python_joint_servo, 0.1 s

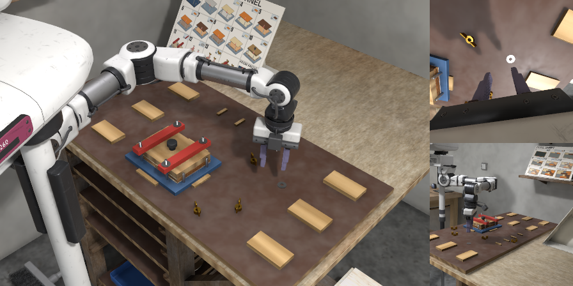R joints 5 92 89 90 -93 -92 -103, 596 -426 967, -1 2 -100, 13 -99 -2, 42. Torso joints 688. Base. Camera -378 -644 1837, 72 28 -63, 36 -93 0
arm.servo_j([0.091, 1.606, 1.551, 1.567, -1.617, -1.604, -1.791])
arm.gripper.move(0.042)
torso.move(0.688)
base.move(0.000, 0.000, 0.000)

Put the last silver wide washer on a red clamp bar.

arm.servo_j([0.156, 1.579, 1.579, 1.467, -1.584, -1.571, -1.754])
torso.move(0.690)
